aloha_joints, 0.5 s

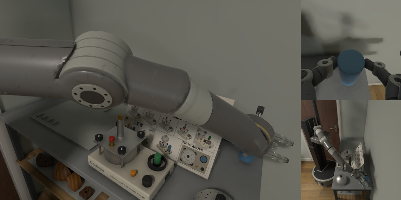R joints 39 82 29 45 35 32 -15, 934 -277 922, 80 25 -54, 32 -95 4, 49, tips 0 -37 175, 30 106 171, 0 35 177, -30 109 169. Torso joints 834. Base. Camera 282 -511 1342, 51 73 -45, 84 -54 7
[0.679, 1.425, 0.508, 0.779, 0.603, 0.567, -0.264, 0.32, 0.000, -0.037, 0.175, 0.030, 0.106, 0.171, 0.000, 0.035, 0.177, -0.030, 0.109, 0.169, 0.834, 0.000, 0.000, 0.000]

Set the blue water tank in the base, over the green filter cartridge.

[0.678, 1.412, 0.501, 0.784, 0.599, 0.573, -0.252, 0.22, 0.000, -0.011, 0.167, 0.030, 0.097, 0.176, 0.000, -0.003, 0.164, -0.030, 0.104, 0.173, 0.834, 0.000, 0.000, 0.000]
